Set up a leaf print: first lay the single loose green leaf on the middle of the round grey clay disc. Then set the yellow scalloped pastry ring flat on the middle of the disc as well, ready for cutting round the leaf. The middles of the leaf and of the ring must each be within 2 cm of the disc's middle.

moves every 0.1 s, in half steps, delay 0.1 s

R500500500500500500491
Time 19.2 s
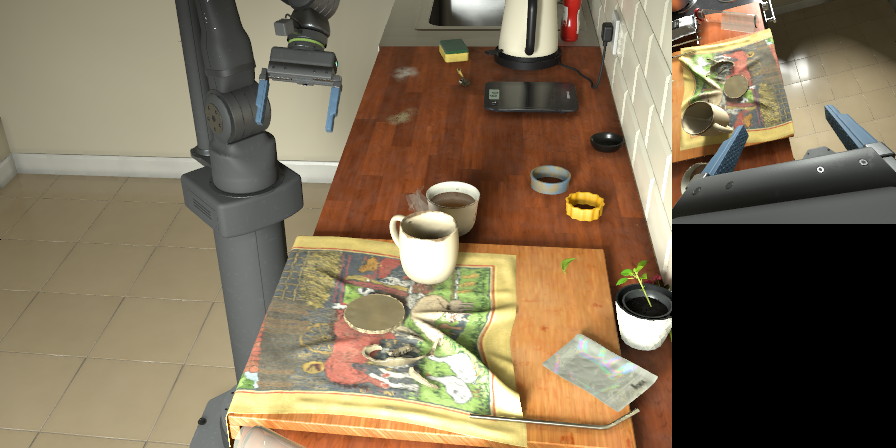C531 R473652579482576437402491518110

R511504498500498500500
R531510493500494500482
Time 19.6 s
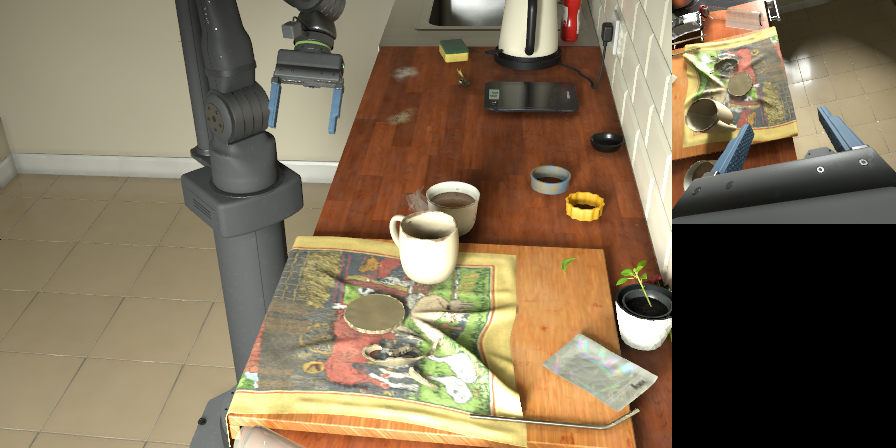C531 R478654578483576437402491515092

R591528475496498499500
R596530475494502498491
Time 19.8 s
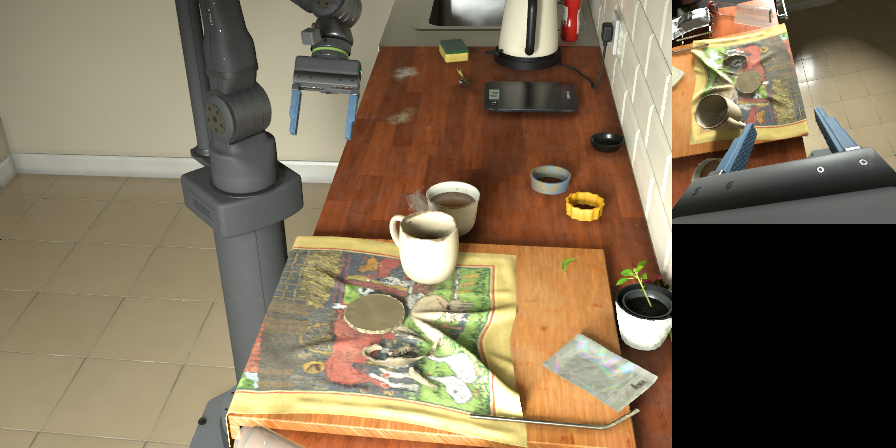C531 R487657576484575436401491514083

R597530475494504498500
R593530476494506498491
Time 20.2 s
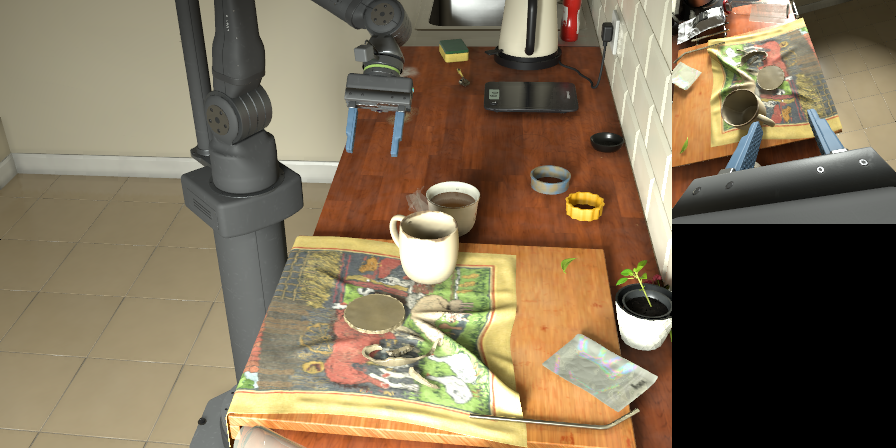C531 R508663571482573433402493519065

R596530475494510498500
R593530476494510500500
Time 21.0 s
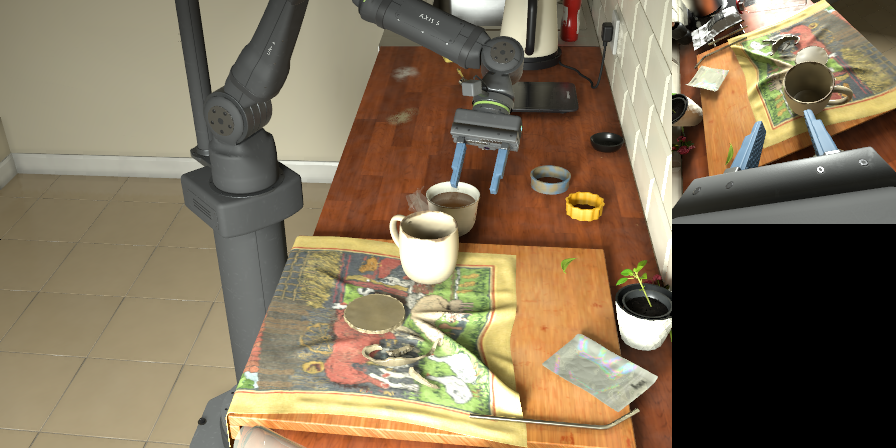C531 R553678559469567432408497539056

R588540476494516498500
R590542477494516498500
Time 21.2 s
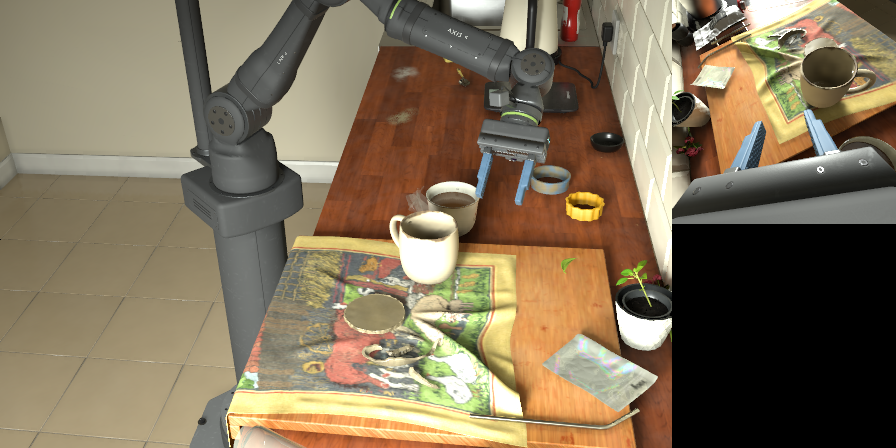C531 R560681557466566433410498543056

R590544477496512500500
R583544479496506500500
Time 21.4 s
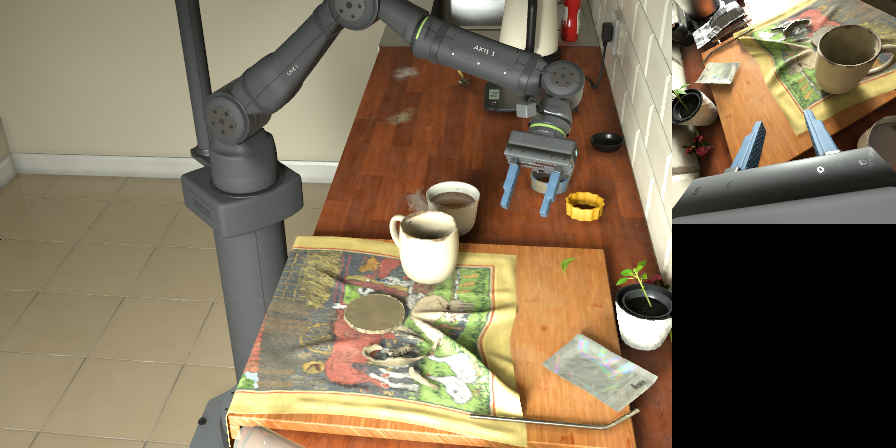C531 R570686555462565434413499549056

R571540482
R553532486498500499500
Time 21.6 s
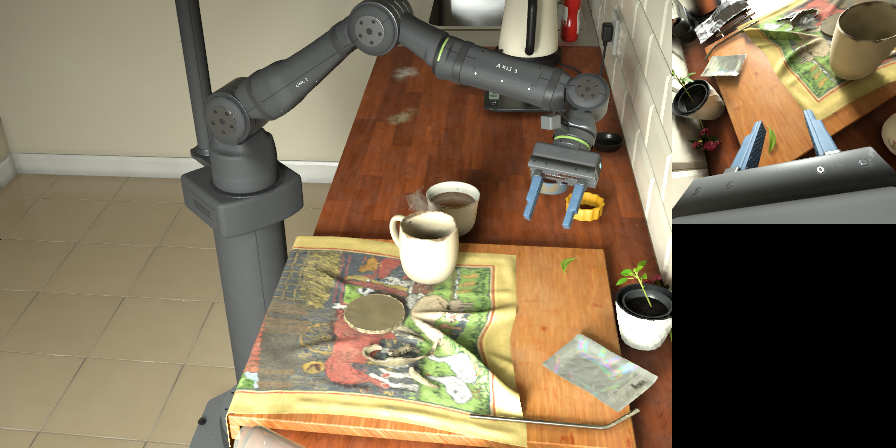C531 R581692553461564434414499550056

R534520490
R522514493
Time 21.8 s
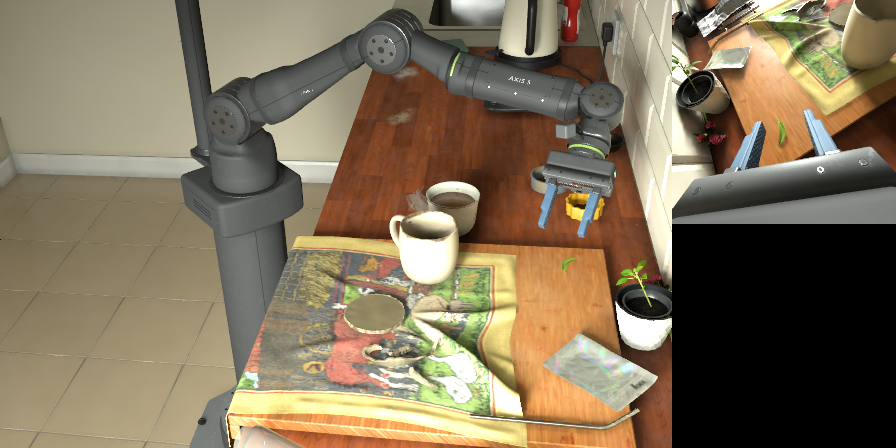C531 R584694552461564434414500551056

R512506496
R505502498
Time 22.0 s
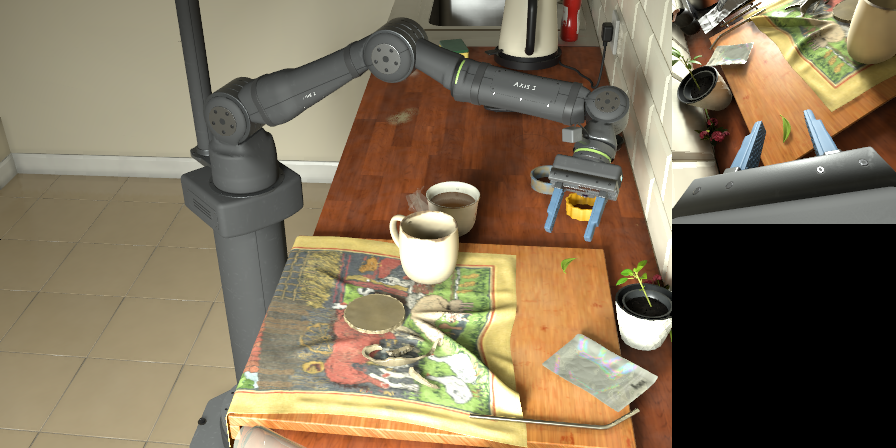C531 R586695551461564434414500551056

hold
R501502498
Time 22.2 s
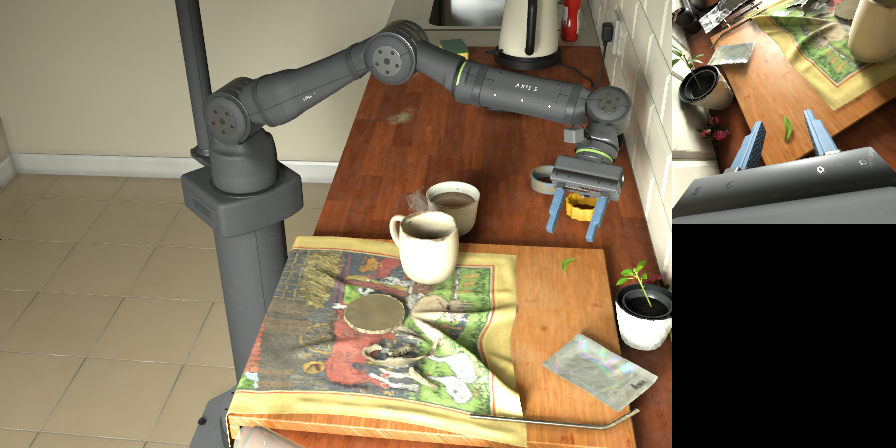C531 R586695551461564434414500550056

hold
hold
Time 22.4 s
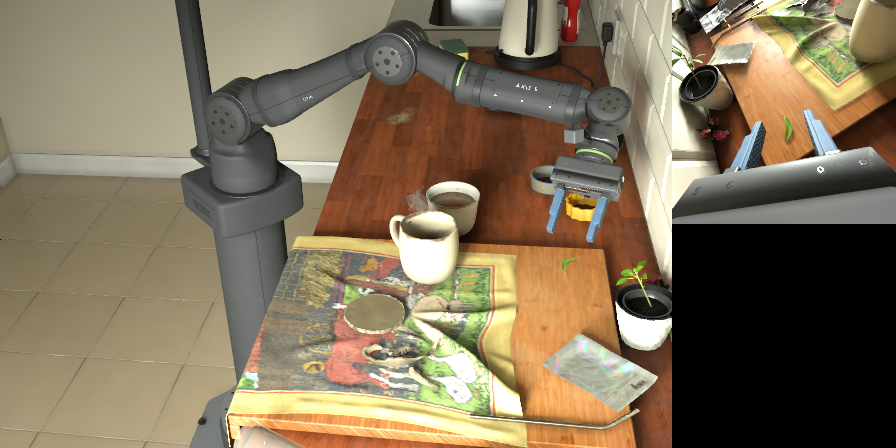C531 R587695551461564434414500550056

R498502499500500500497
R498516495
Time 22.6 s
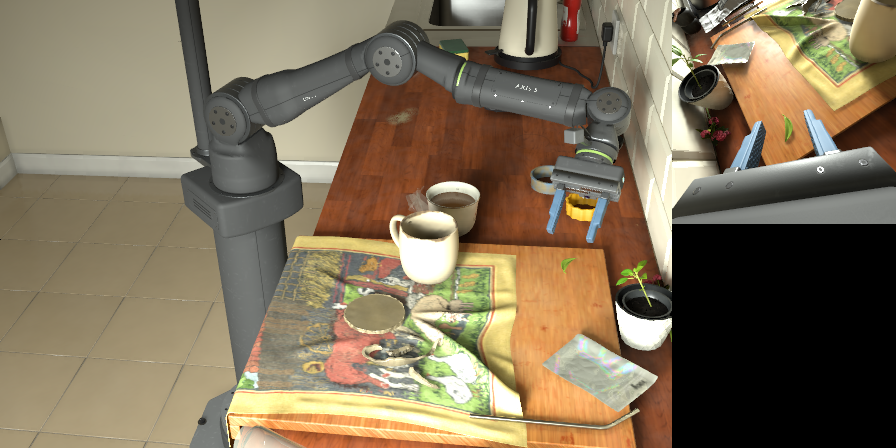C531 R586696551461564434414500550056

R495534492
R494544489
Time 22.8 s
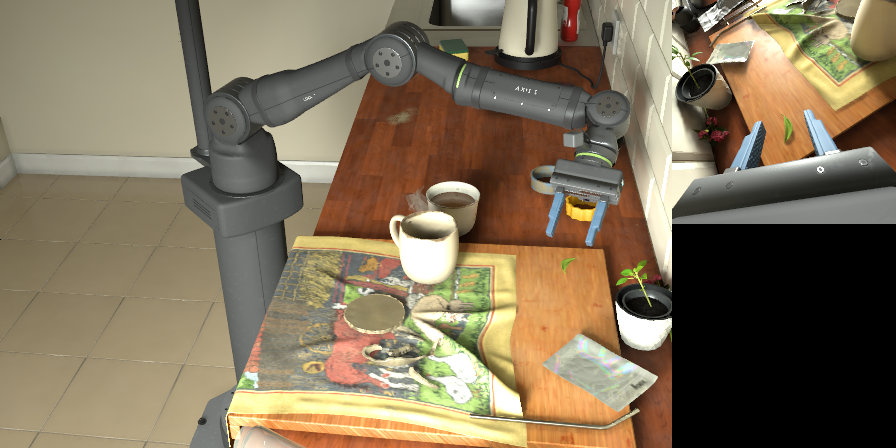C531 R586698550461564434414500550056

R495540490
R496532494500500500497
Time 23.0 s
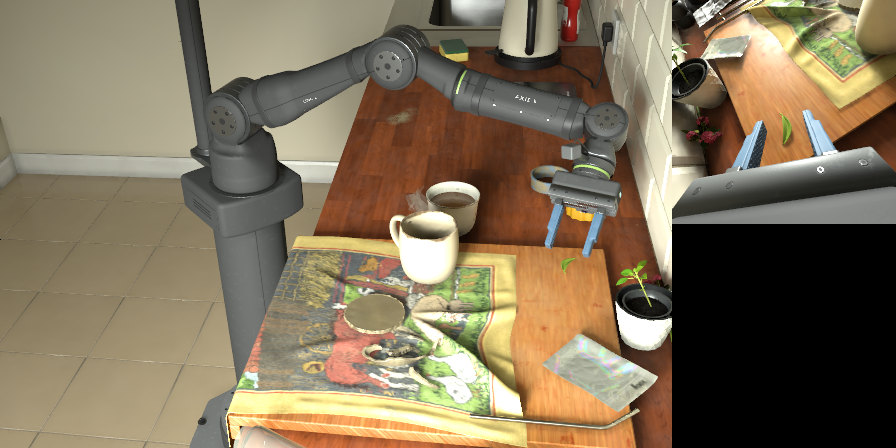C531 R585703549461564434414500550053

R497524497
R500510500500500500497
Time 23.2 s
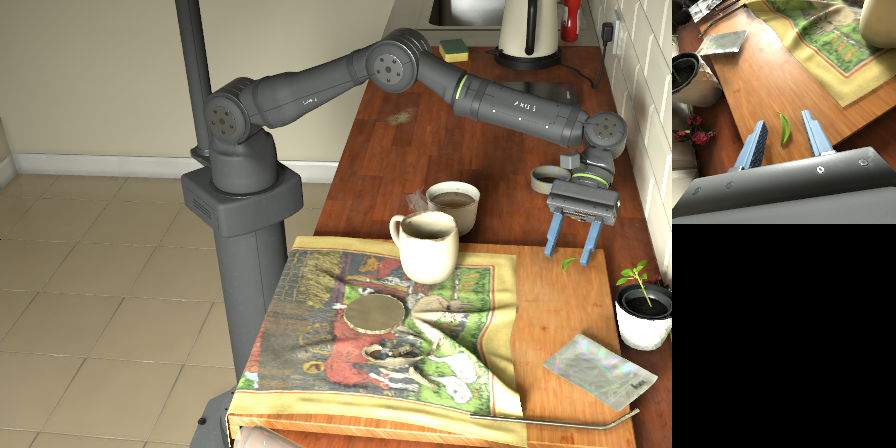C531 R585706548461564433414500550050

R500504500
R500502500500500500497
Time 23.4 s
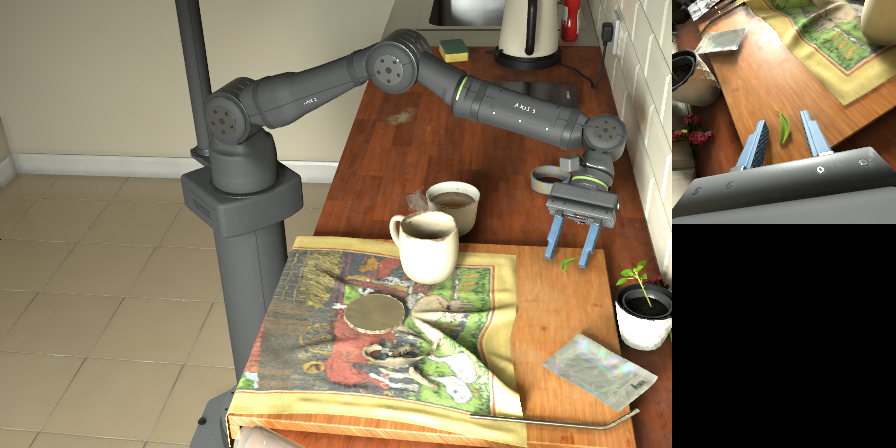C531 R585707548461564433414500550047

hold
R500502500500500500497
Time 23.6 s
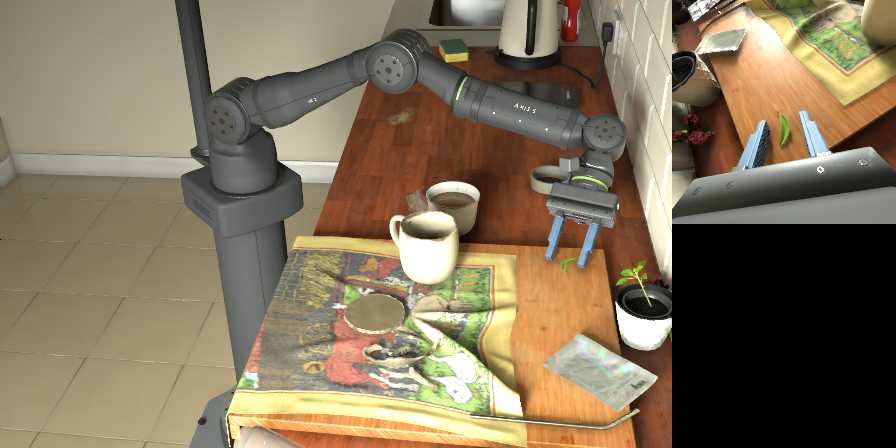C531 R585707548461564433414500550044

hold
R500502500500500500497
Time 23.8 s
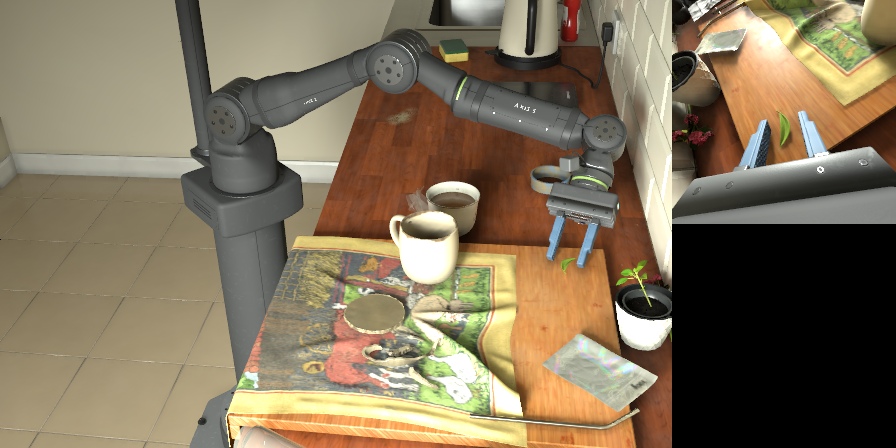C531 R585707548461563433414500550041

hold
R500502500500500500497
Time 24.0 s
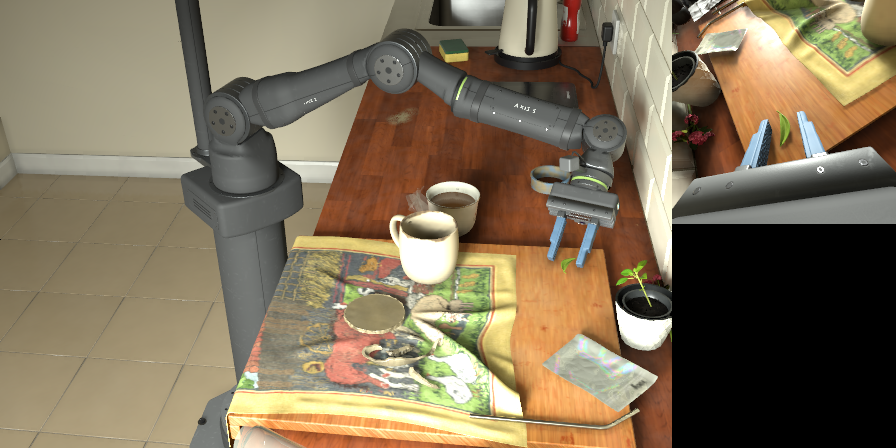C531 R585707548461563433414500550038

hold
R500502500500500500497
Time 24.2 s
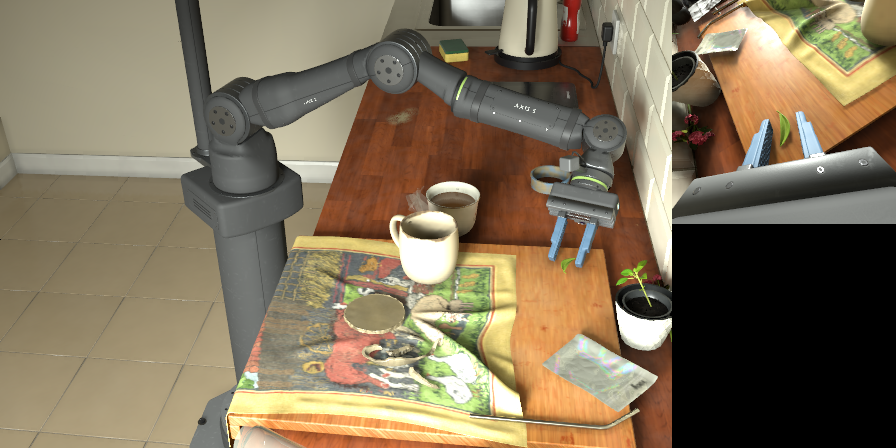C531 R585707548461563433414500550035

hold
R500502500502500501497
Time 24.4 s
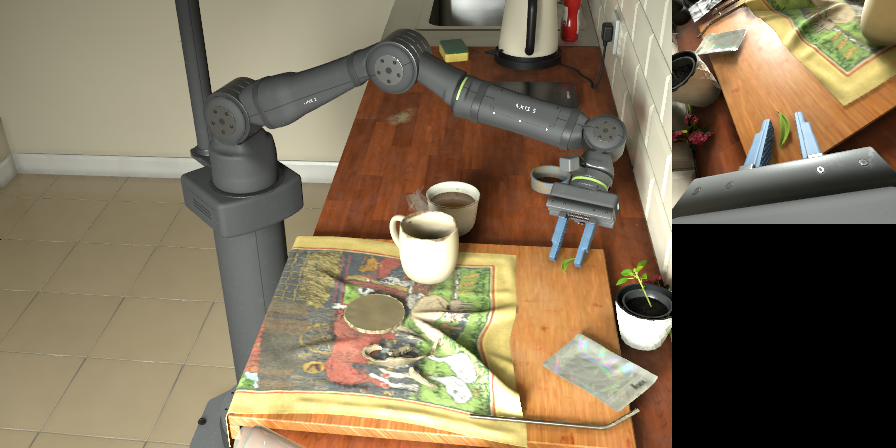C531 R585707548461563433414500550032

hold
R500502500501500498497
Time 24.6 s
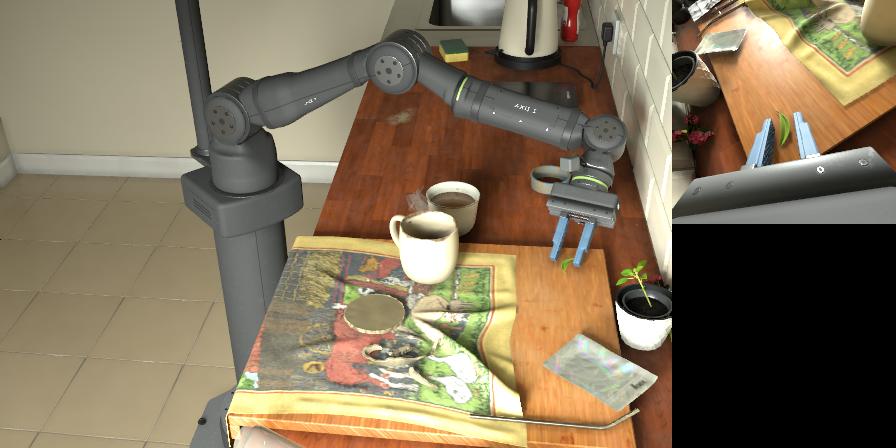C531 R585707548461563433414500550029

hold
R500502500500500500497
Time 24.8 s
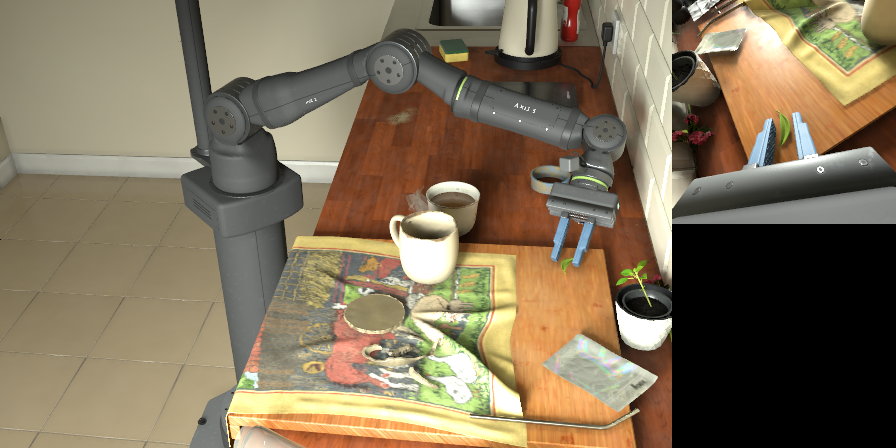C531 R585707548461564433414500550026

hold
R500502500500500500497
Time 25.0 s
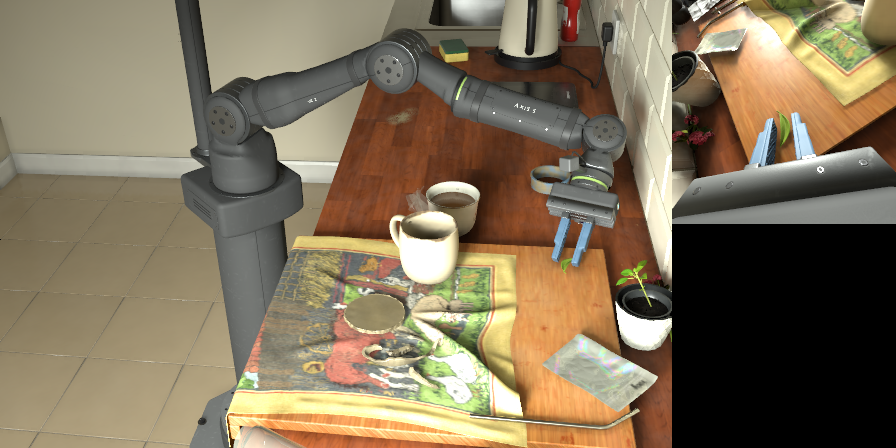C531 R585707548461564433414500550023

hold
R500502500500500500497
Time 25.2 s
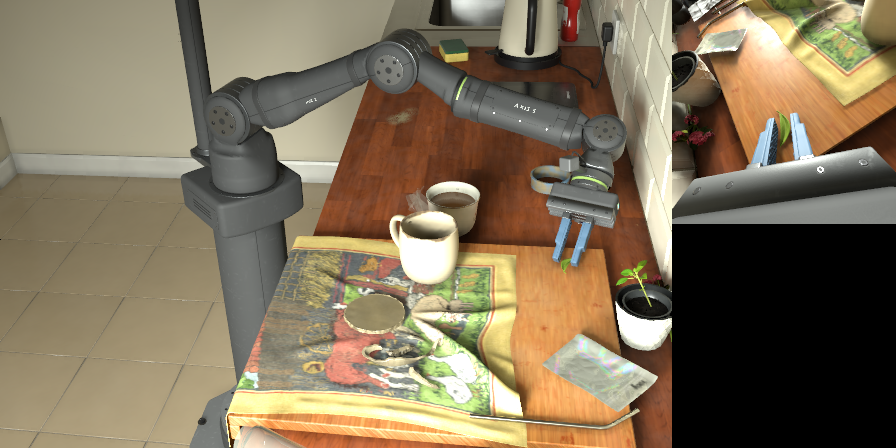C531 R585707548461563433414500550020

hold
R500502500500500500497
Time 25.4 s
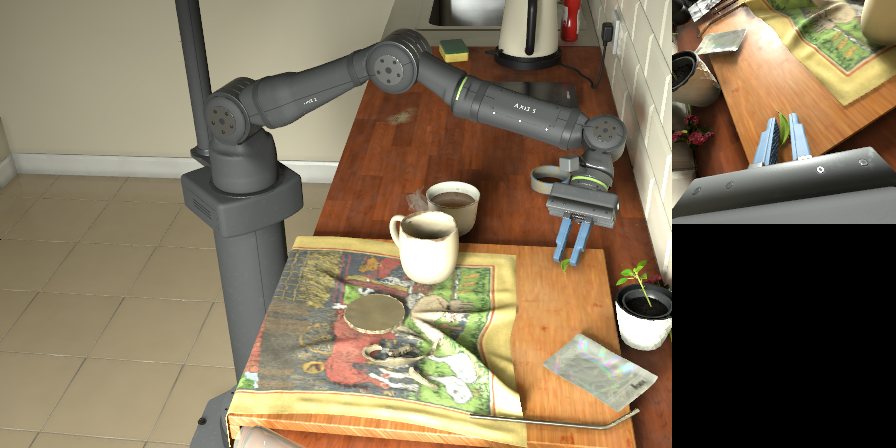C531 R585707548461563433414500551017

hold
R500502500502500501497
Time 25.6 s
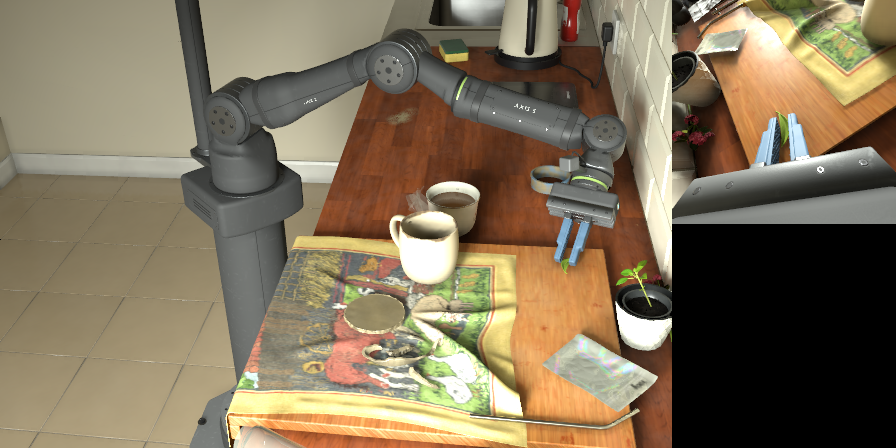C531 R585707548461563433414500551014

hold
hold
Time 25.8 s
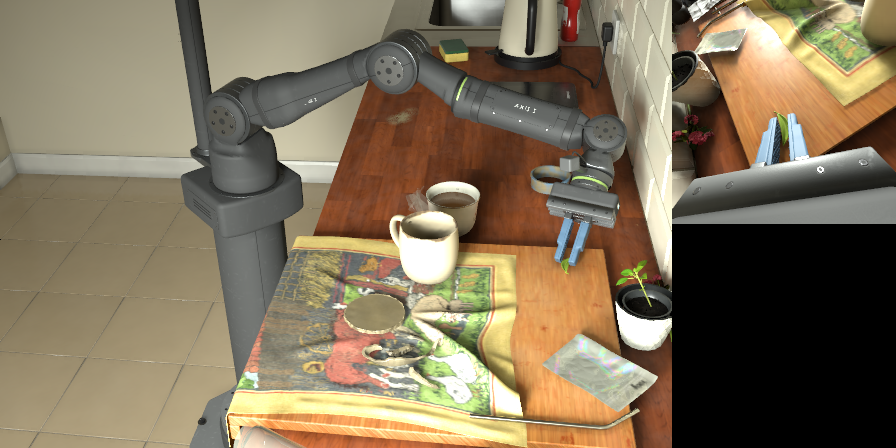C531 R585707548461564433414500551013

R500500500
R500490500
R500476500
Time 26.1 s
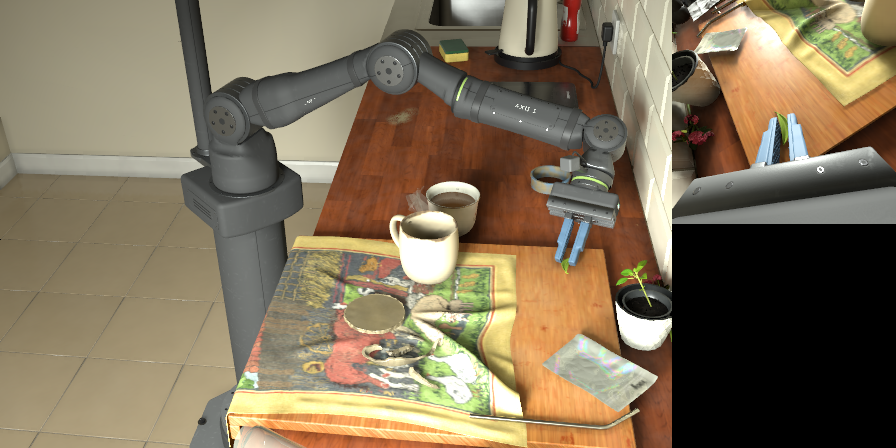C531 R585707548461564434414500550013

R496460499
R494456498
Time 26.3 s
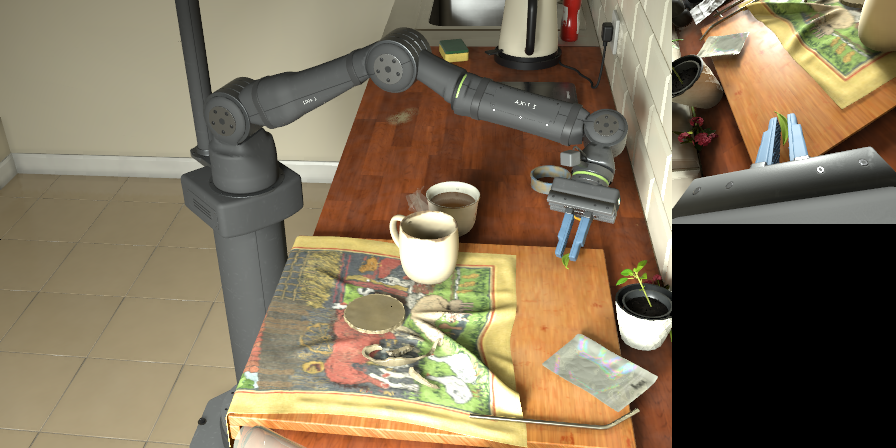C531 R585703548461564434414500551013

R494462498
R494472498
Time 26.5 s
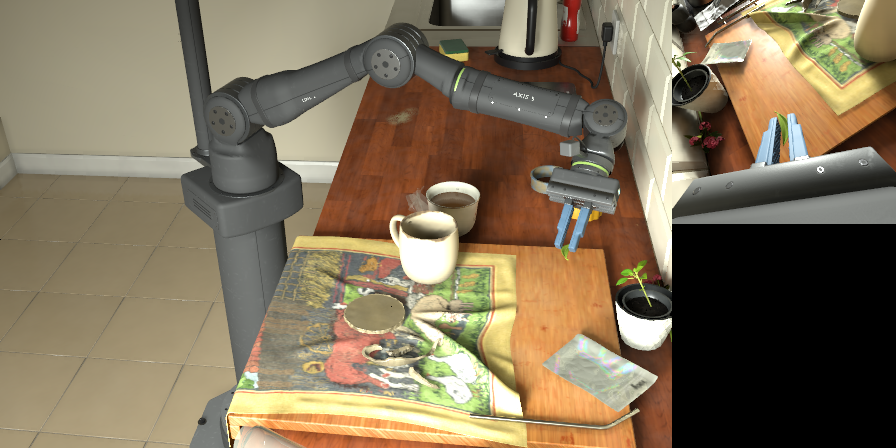C531 R584698548461564434414500550013

R496486499
hold
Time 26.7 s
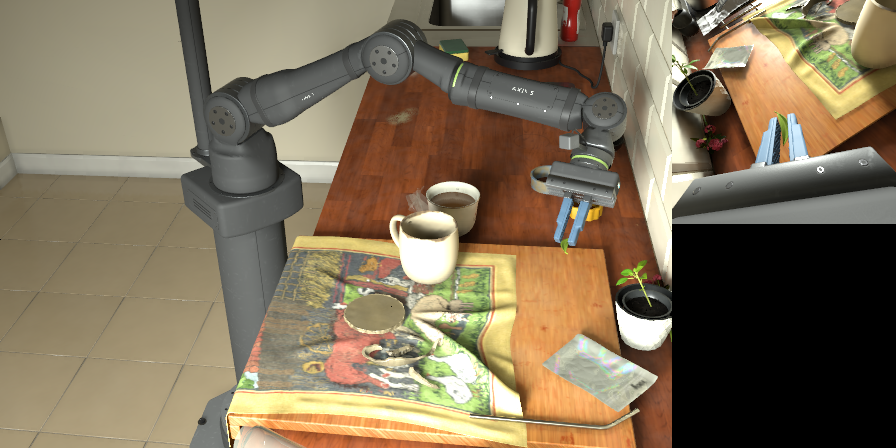C531 R584696547461564434414500551013

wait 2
R484490496499500502500
R466478489499498504500
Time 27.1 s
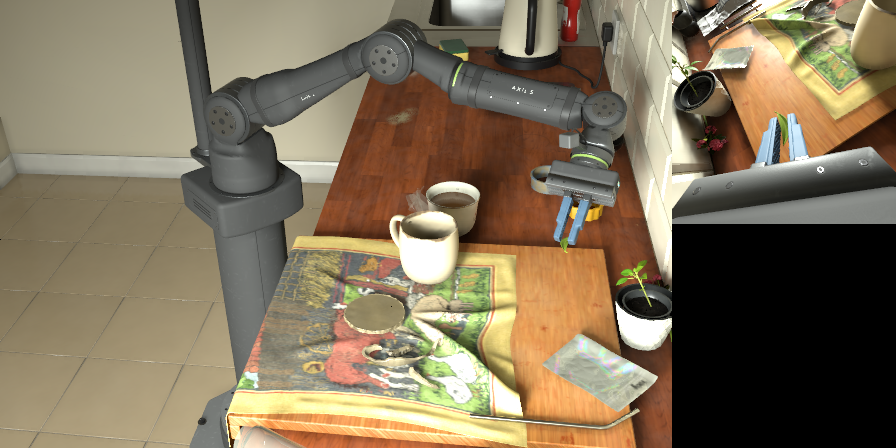C531 R584696548461564434414500551013

R446466479496490505500
R437464474493482508500
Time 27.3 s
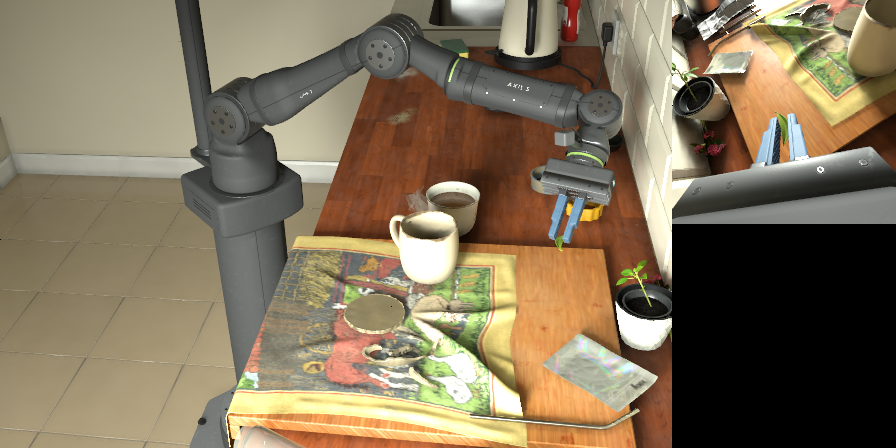C531 R579693546461562432413498549013

R437464474488474508500
R443470476488468508500
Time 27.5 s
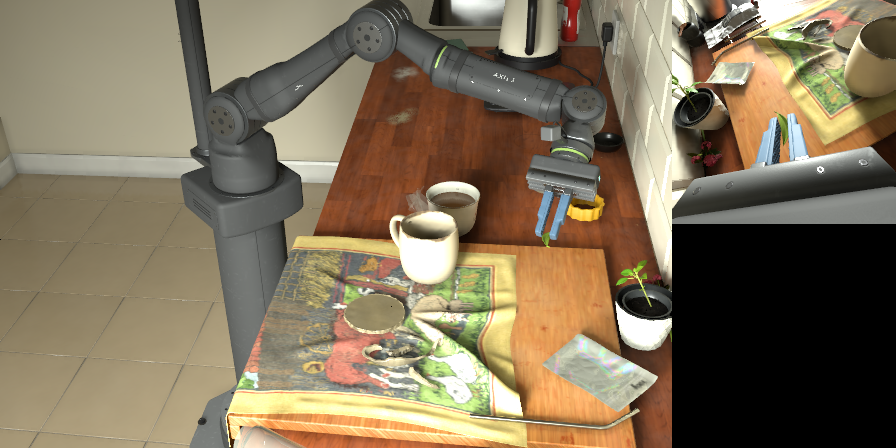C531 R573689543463560429410498544013

R443474476491466507500
R445478477492466505500
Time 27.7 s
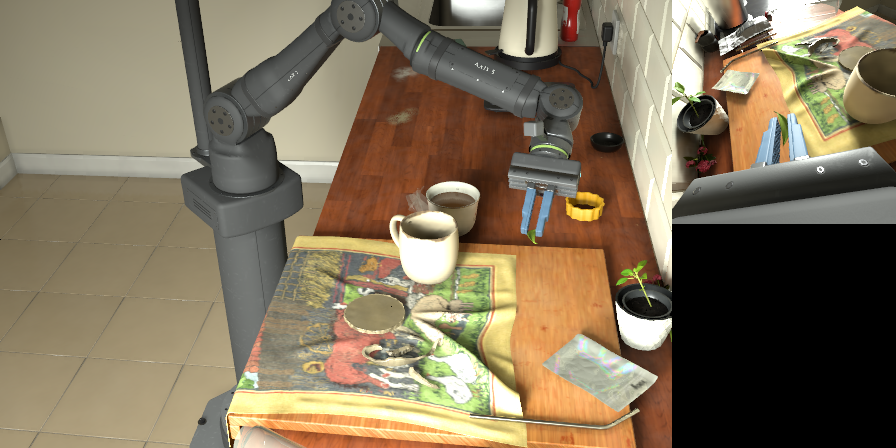C531 R565685540473554421405496530013

R443480476492466503500
R439482474494466504500
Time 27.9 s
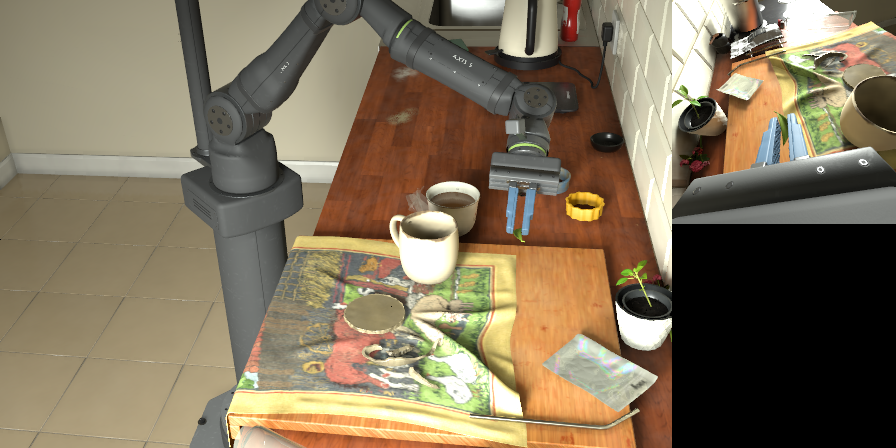C531 R561684538480552417402495521013

R435486473497466503500
R435488475497464501500
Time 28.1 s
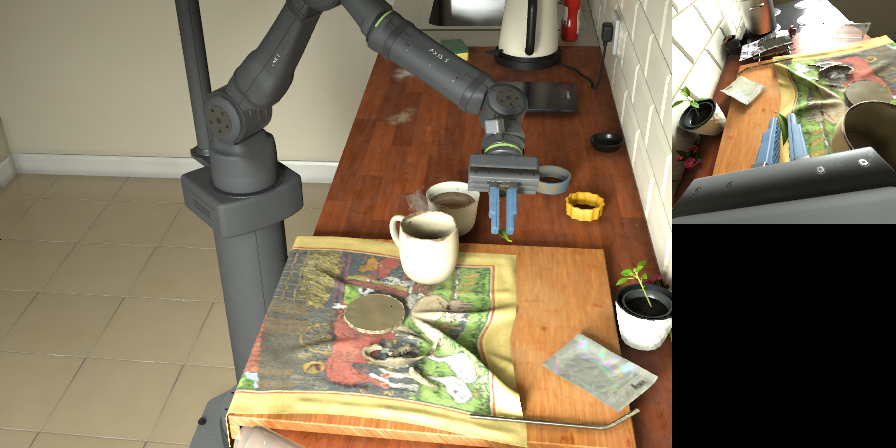C531 R554682535490550414400494508013

R432492476497464501500
R427496474500464500500
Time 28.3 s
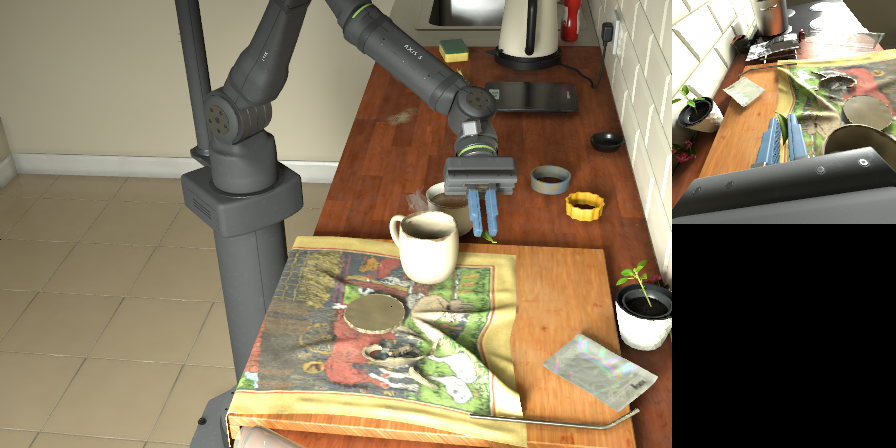C531 R547680532502549413400494494013

R423500472502464501500
R420502474504464501500
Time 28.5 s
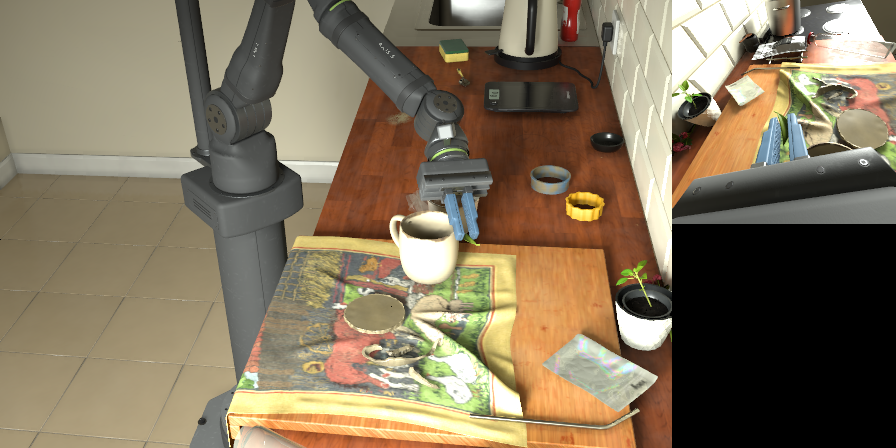C531 R539680529514548413402493481013

R420506474506464500500
R420508474509466499500
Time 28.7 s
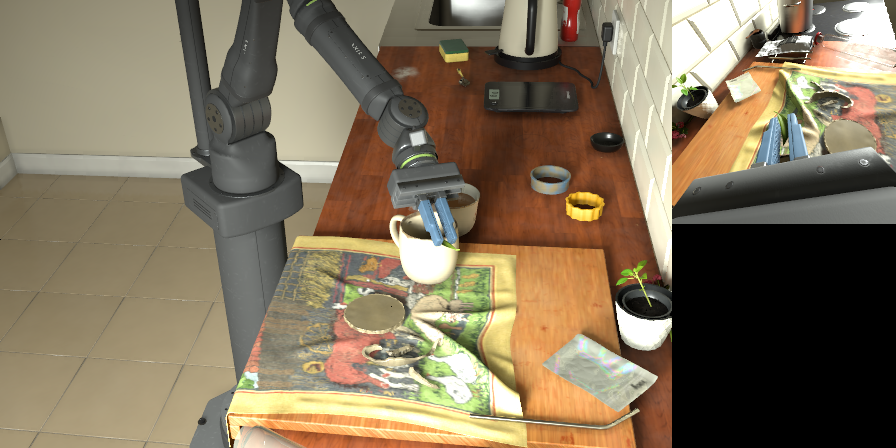C531 R530680526525549417406493467013

R418516475510466502500
R421526478512468502500
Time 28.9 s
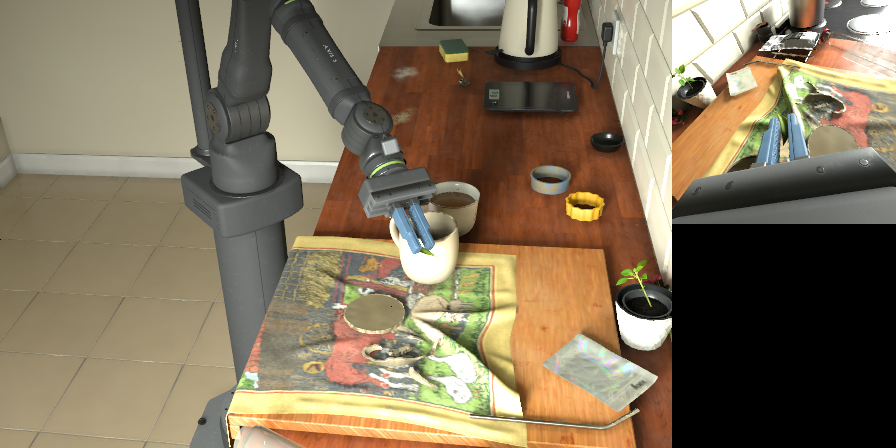C531 R521681523536552422411494455013

R428550481516472502500
R440568483518478503500
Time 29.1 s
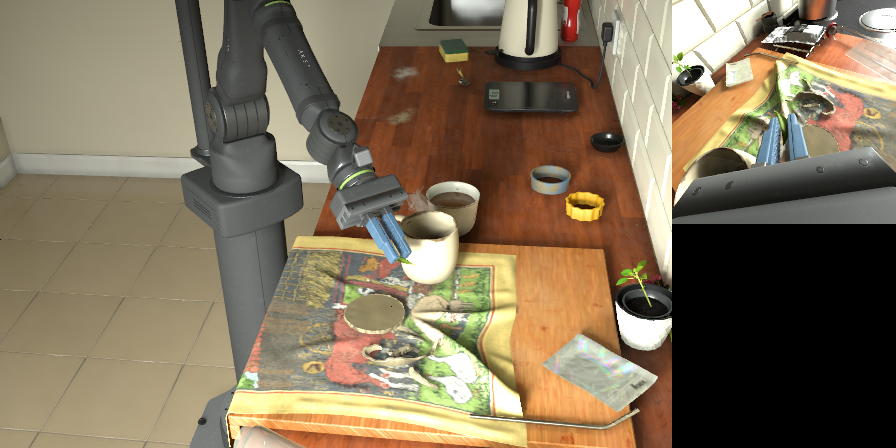C531 R513684520544555430417495444013

R459572489514488503500
R479564494509496504500
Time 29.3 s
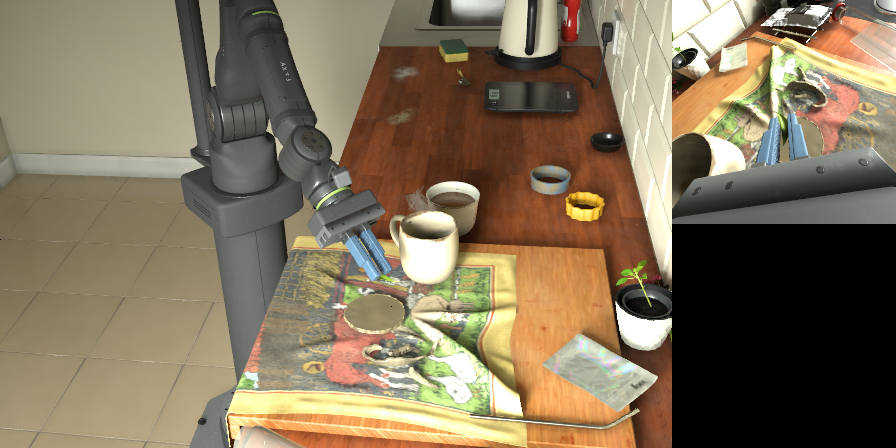C531 R505693518550561439423499436013

R493550497
R498534499
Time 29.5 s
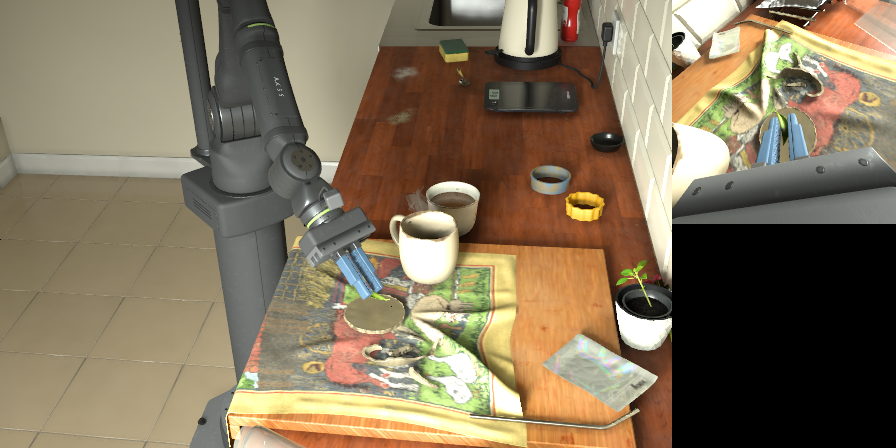C531 R503698518550563441424500435013

R500522500
R500516500
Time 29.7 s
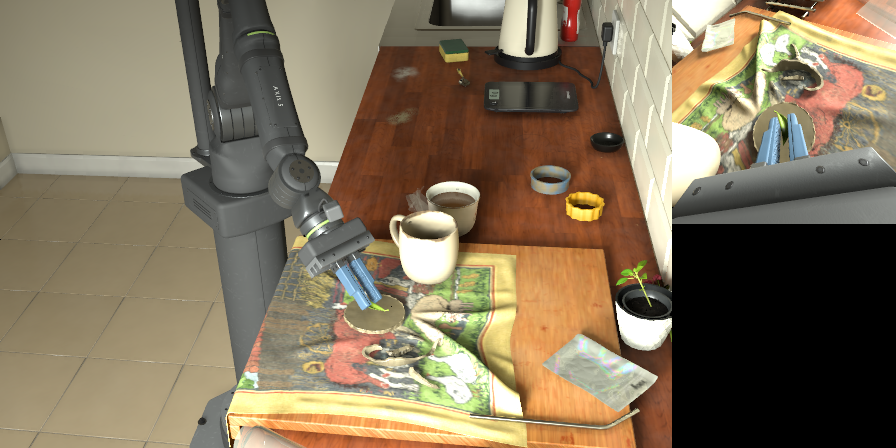C531 R503702518550564441424500435013

R500510500
R500504500500500500535
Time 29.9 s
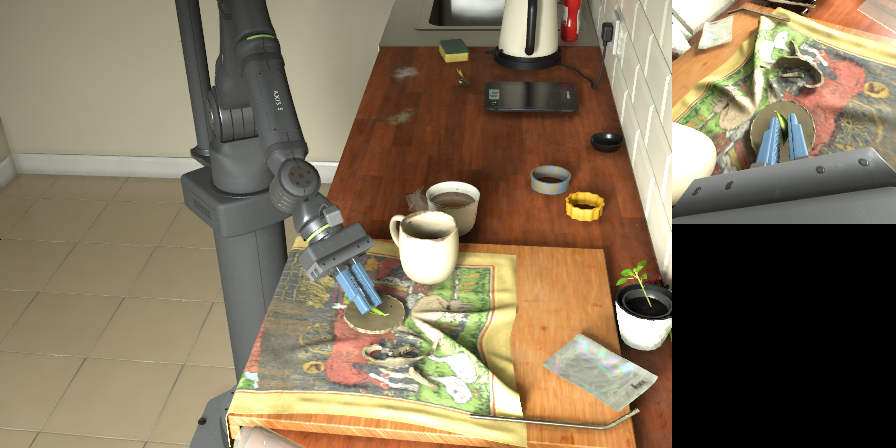C531 R503704518550564441424500435013

hold
hold
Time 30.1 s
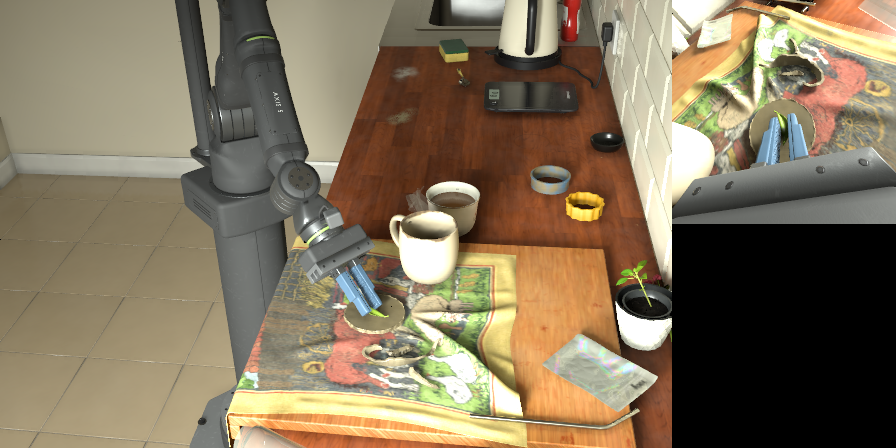C531 R503705518550564441424500435013

hold
hold
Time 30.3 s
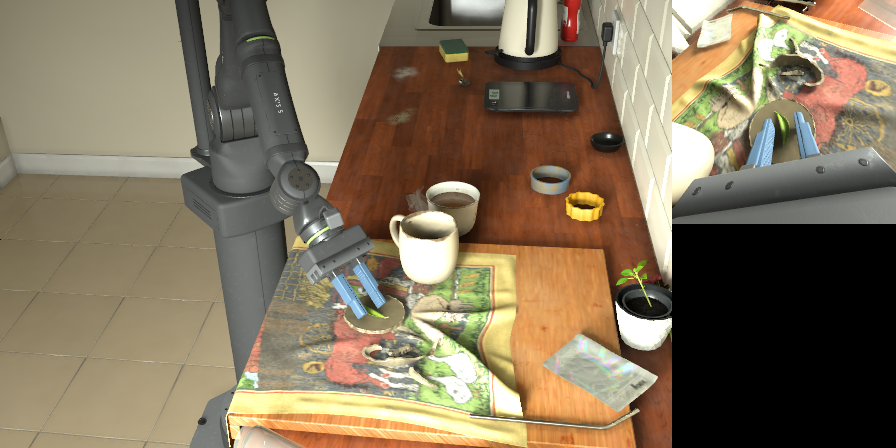C531 R503705518550564441424500435041

hold
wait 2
R500480500
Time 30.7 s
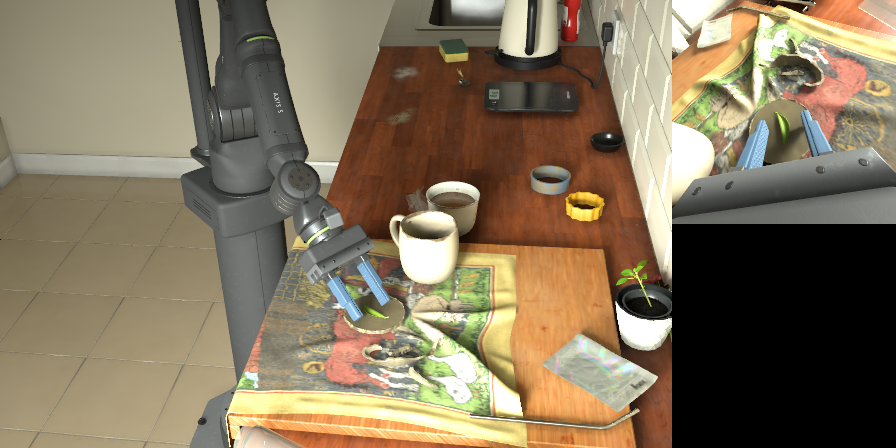C531 R503705518550564441424500435048

R500456500
R501428503
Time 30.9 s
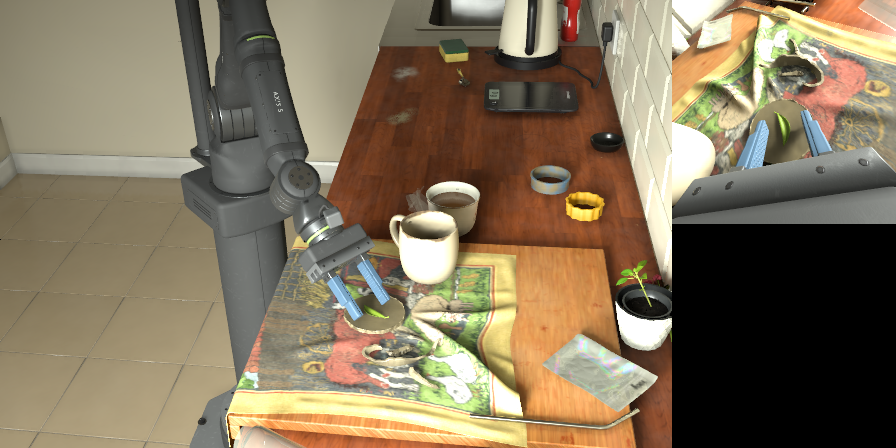C531 R503703518550564441424500435048

R507412505500498500509
R523408518500496500500
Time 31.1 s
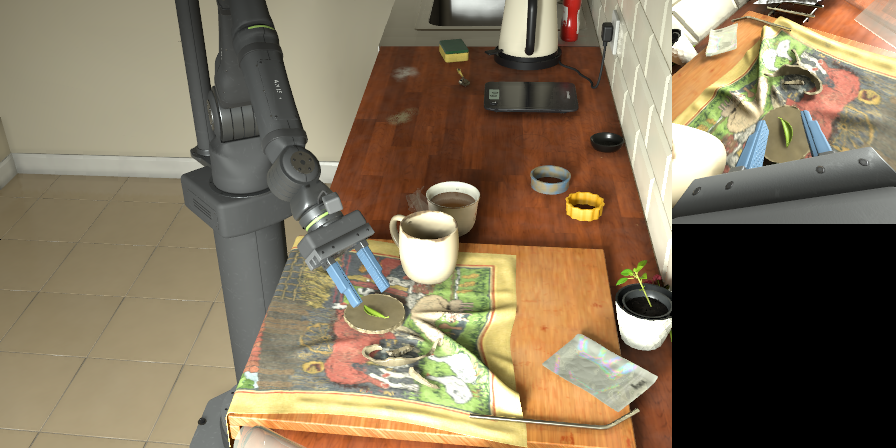C531 R503695518550564441424500436048

R543416534500492500517
R564432550500488500500
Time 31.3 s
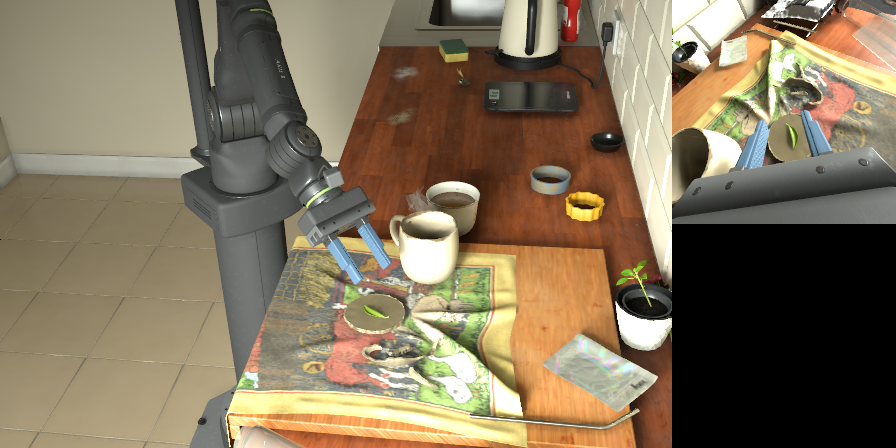C531 R505685519551564442425500434048

R576458557502484501515
R584476565502482501500
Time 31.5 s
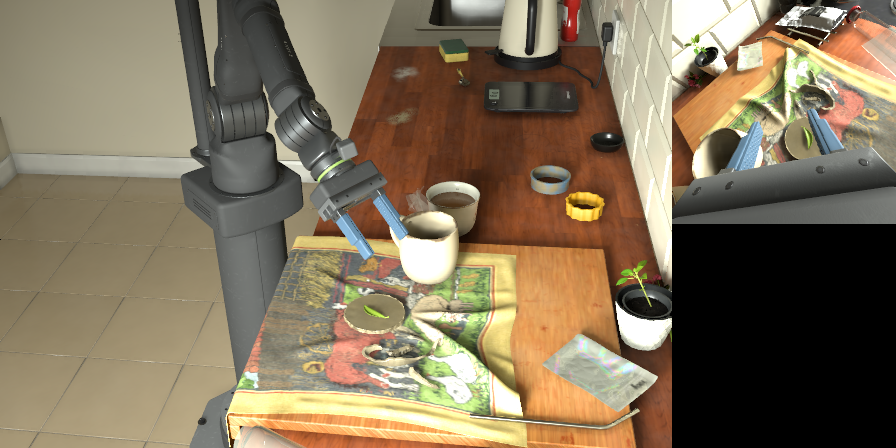C531 R512677525553564444427500431065

R587484568500482500508
R587494568500482500500
